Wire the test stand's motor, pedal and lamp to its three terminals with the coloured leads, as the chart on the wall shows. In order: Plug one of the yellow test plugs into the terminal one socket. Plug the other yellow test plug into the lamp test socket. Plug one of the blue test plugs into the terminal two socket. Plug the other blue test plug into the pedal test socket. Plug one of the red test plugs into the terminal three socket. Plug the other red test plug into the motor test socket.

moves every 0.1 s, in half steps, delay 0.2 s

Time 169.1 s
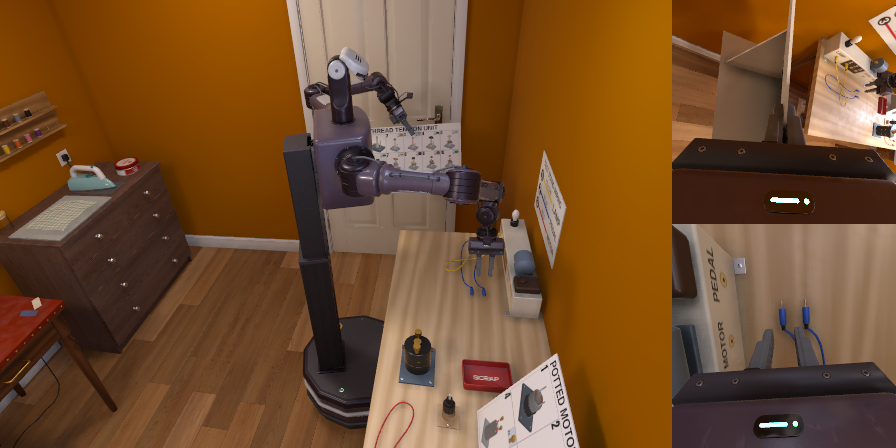C534 R604758531494595469402500519026e572651504 L570701710549574453492450414003e465647712

R497520488
R496536484500502500500
R496546482
R496544482500502500500
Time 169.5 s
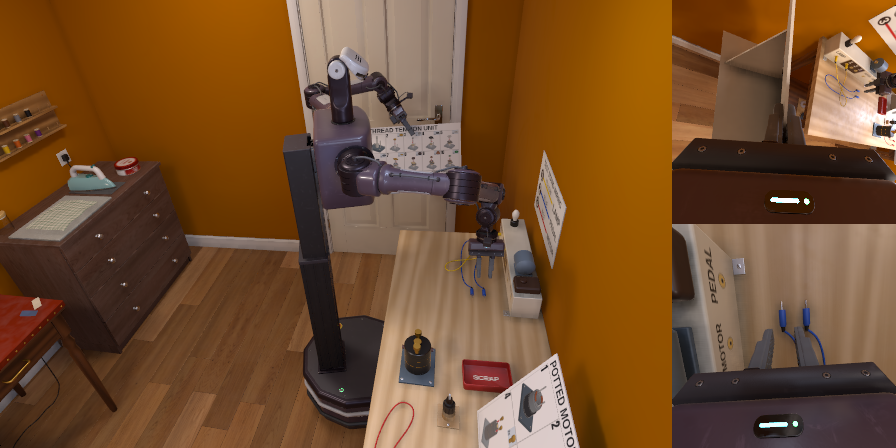C534 R604760530494595469402500519026e572652504 L570701709549574453492450414003e465647712

R495536488
R495528492
R497522494
R498516496
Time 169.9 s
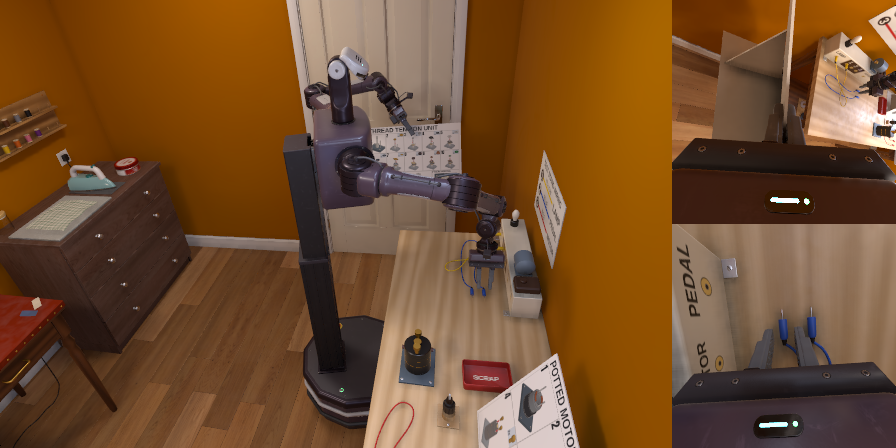C534 R603771527493595468402499521026e572659504 L570701709549574453492450414003e465647712

hold
R498500498
R498500498502500500474
hold
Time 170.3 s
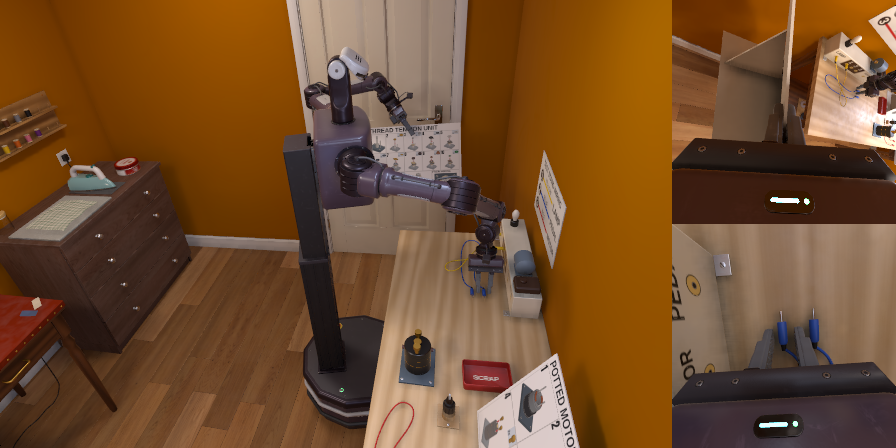C534 R603773526493595468402499521026e572660505 L570701709549574453492450414003e465647712

hold
hold
hold
hold
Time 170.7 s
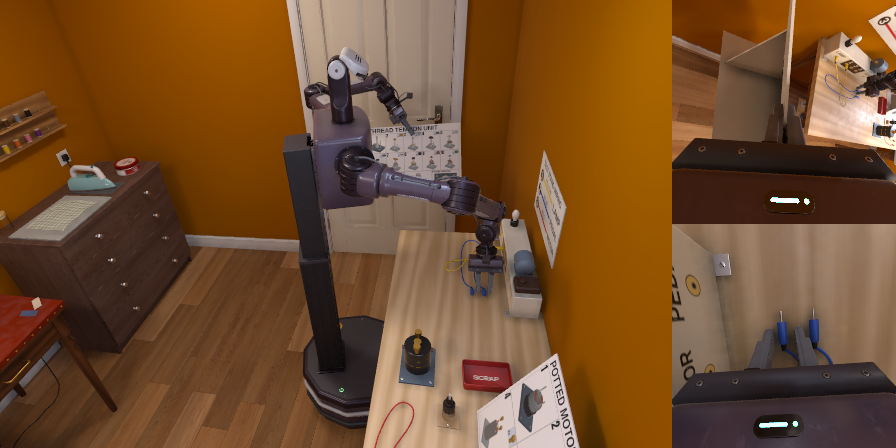C534 R603773526493595469402499521019e571660504 L570701709549574453492450414003e465647712

hold
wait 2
R498478498e502484500
R498456500500498498500e502466496
R499438510500486498500e499462492
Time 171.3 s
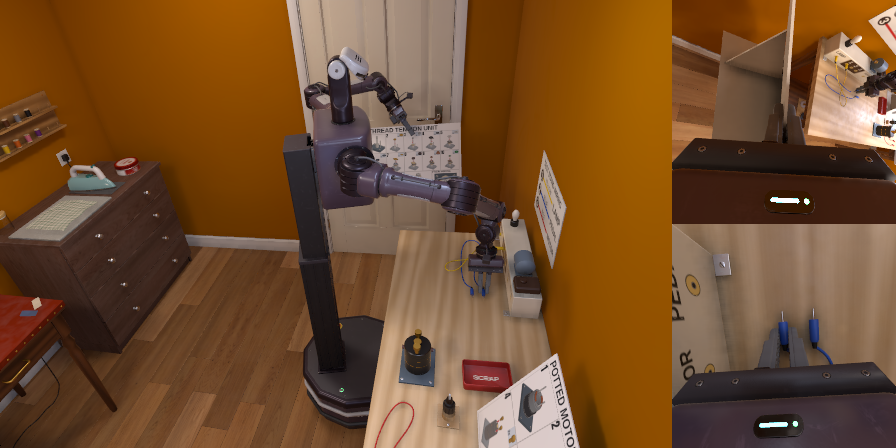C534 R603773526493595469402499521011e571659504 L570701709549574453492450414003e465647712

R498434522500470500500e500460500 Le506496501
R500454538500452502500
R501480550498440500500
R503496554500434500500
